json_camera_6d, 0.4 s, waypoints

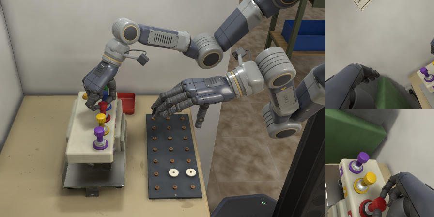R -182 -5 1085, -5 78 62, -69 43 -58, 12, tips 18 28 106, 18 65 108, 6 44 65, -10 41 58, -22 41 52. L 35 17 828, -50 72 48, 85 32 41, 96, tips 15 12 123, 21 -106 124, 4 -106 125, -13 -107 122, -28 -104 102. Base. Camera 1661, 4 -79 -62
{"right": {"position": [-0.182, -0.005, 1.085], "rotation": [0.722, 0.458, -0.519, -0.690, 0.426, -0.585], "gripper": 0.012, "thumb": [0.018, 0.028, 0.106], "index": [0.018, 0.065, 0.108], "middle": [0.006, 0.044, 0.065], "ring": [-0.010, 0.041, 0.058], "little": [-0.022, 0.041, 0.052]}, "left": {"position": [0.035, 0.017, 0.828], "rotation": [-0.146, -0.615, 0.775, 0.854, 0.317, 0.412], "gripper": 0.096, "thumb": [0.015, 0.012, 0.123], "index": [0.021, -0.106, 0.124], "middle": [0.004, -0.106, 0.125], "ring": [-0.013, -0.107, 0.122], "little": [-0.028, -0.104, 0.102]}, "base": [0.000, 0.000, 0.000]}

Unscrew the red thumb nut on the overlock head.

{"right": {"position": [-0.183, -0.004, 1.086], "rotation": [0.757, 0.427, -0.494, -0.652, 0.450, -0.610], "gripper": 0.017, "thumb": [0.018, 0.024, 0.107], "index": [0.018, 0.069, 0.108], "middle": [0.006, 0.044, 0.068], "ring": [-0.010, 0.040, 0.059], "little": [-0.021, 0.040, 0.053]}, "left": {"position": [0.034, 0.018, 0.828], "rotation": [-0.146, -0.615, 0.775, 0.854, 0.316, 0.412], "gripper": 0.096, "thumb": [0.015, 0.012, 0.123], "index": [0.021, -0.106, 0.124], "middle": [0.004, -0.106, 0.125], "ring": [-0.013, -0.107, 0.122], "little": [-0.028, -0.104, 0.102]}, "base": [0.000, 0.000, 0.000]}
